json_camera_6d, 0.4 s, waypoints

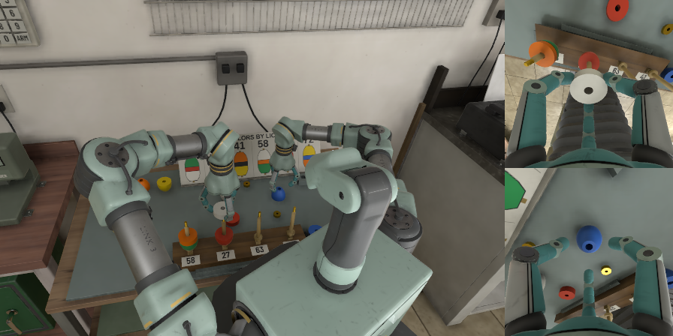R 105 57 1207, -3 77 63, 45 58 -68, 67, tips 0 -42 147, 36 21 146, -36 21 147. L -84 119 904, -3 78 63, 57 -50 65, 48, tips 0 32 146, 28 -16 146, -27 -16 146. Base. Camera 890, 3 -77 -63
{"right": {"position": [0.105, 0.057, 1.207], "rotation": [0.893, -0.262, 0.365, 0.448, 0.578, -0.682], "gripper": 0.067, "thumb": [0.000, -0.042, 0.147], "index": [0.036, 0.021, 0.146], "middle": [-0.036, 0.021, 0.147]}, "left": {"position": [-0.084, 0.119, 0.904], "rotation": [-0.822, -0.378, 0.425, 0.568, -0.505, 0.650], "gripper": 0.048, "thumb": [0.000, 0.032, 0.146], "index": [0.028, -0.016, 0.146], "middle": [-0.027, -0.016, 0.146]}, "base": [0.000, 0.000, 0.000]}

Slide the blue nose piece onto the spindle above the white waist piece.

{"right": {"position": [0.104, 0.093, 1.236], "rotation": [0.894, -0.262, 0.365, 0.448, 0.578, -0.682], "gripper": 0.067, "thumb": [0.000, -0.041, 0.146], "index": [0.036, 0.021, 0.146], "middle": [-0.036, 0.021, 0.146]}, "left": {"position": [-0.085, 0.145, 0.926], "rotation": [-0.822, -0.378, 0.426, 0.568, -0.505, 0.650], "gripper": 0.033, "thumb": [0.000, 0.013, 0.139], "index": [0.004, -0.002, 0.134], "middle": [-0.003, -0.003, 0.135]}, "base": [0.000, 0.000, 0.000]}
